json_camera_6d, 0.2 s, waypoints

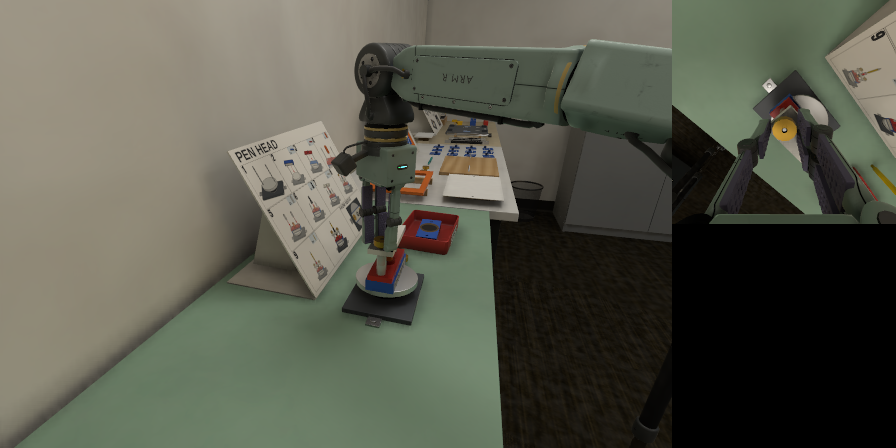R 75 18 597, 2 92 38, -48 -33 81, 31. Camera 1186, -2 -92 -38
{"arm": {"position": [0.075, 0.018, 0.597], "rotation": [-0.877, 0.198, -0.438, -0.480, -0.326, 0.814], "gripper": 0.031}}

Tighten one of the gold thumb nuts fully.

{"arm": {"position": [0.075, 0.018, 0.597], "rotation": [-0.556, 0.326, -0.765, -0.831, -0.198, 0.520], "gripper": 0.000}}
